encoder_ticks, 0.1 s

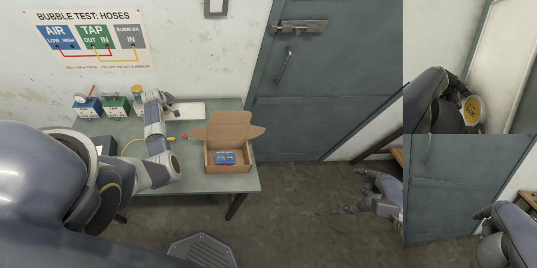R joints 27 2 1 138 27 -95 -1, 391 -241 253, 24 25 -94, 96 -16 21, 72, tips 15 -12 123, 15 105 124, 6 43 74, -10 40 66, -21 39 59. L joints 10 35 35 56 -4 -47 -54, 589 471 19, 2 34 -94, -100 5 0, 28, tips 14 -17 124, 15 -76 125, 7 -43 73, -10 -40 65, -21 -39 58. Torso joints 695. Base. Head 26 55. Camera 98 32 705, 52 25 -82, 44 -90 0
2355,2076,2059,3622,2355,972,2042,72,15,-12,123,15,105,124,6,43,74,-10,40,66,-21,39,59,2164,2449,2445,2682,2001,1515,1429,28,14,-17,124,15,-76,125,7,-43,73,-10,-40,65,-21,-39,58,695,0,0,2048,2343,2673

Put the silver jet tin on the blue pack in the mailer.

2356,2076,2059,3623,2356,972,2042,71,15,-12,123,15,106,124,6,43,74,-10,40,66,-21,40,59,2160,2452,2443,2705,1997,1490,1435,12,16,-30,122,16,-63,123,7,-43,70,-10,-40,62,-21,-39,56,695,0,0,2048,2342,2672
